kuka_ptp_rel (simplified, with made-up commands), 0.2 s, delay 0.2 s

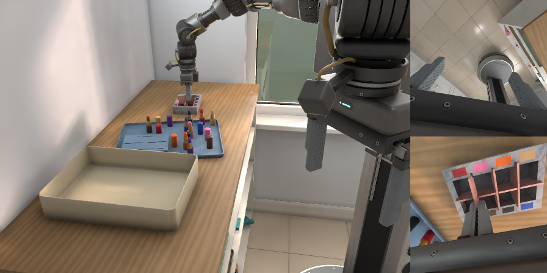R joints 77 86 -113 67 -55 13 -73, 286 -760 921, 0 0 -100, -53 -85 0, 2. L joints 132 35 -134 83 -78 35 128, 563 393 1259, 0 0 -100, 0 -100 0, 110. Torso joints 866. Base. Camera 868 658 1519, -37 -81 -46, -90 43 -3

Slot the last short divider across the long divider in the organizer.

R: PTP_REL {A1 -1.12, A2 -0.63, A3 -0.47, A4 -0.52, A5 1.50, A6 0.59, A7 0.55}
R: GRIP(0.0)
L: PTP_REL {A1 -0.02, A2 -0.03, A3 -0.02, A4 -0.06, A5 0.00, A6 0.02, A7 -0.03}
